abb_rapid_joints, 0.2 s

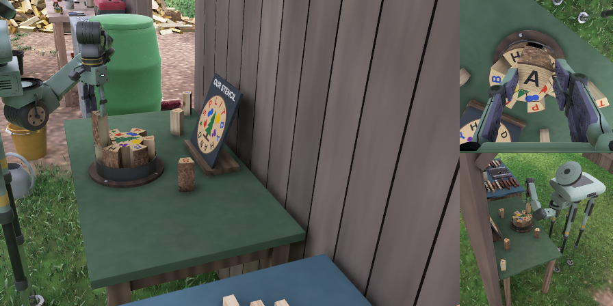R joints -32 113 48 123 45 108 43, 435 -180 256, 0 0 -100, -49 87 0, 48. Torso joints 585. Base. Camera 232 -1570 775, 40 80 -44, 90 -43 4
MoveAbsJ [-32.0,113.3,47.6,122.8,45.3,107.6,43.0], vmax, fine, tool0;
g_MoveTo 48.2;
Set_torso [585.0];
Set_base [0.0,0.0,0.0];

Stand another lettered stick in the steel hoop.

MoveAbsJ [-32.1,112.5,48.4,124.3,46.1,106.8,42.6], vmax, fine, tool0;
g_MoveTo 41.7;
Set_base [-0.1,0.0,0.0];
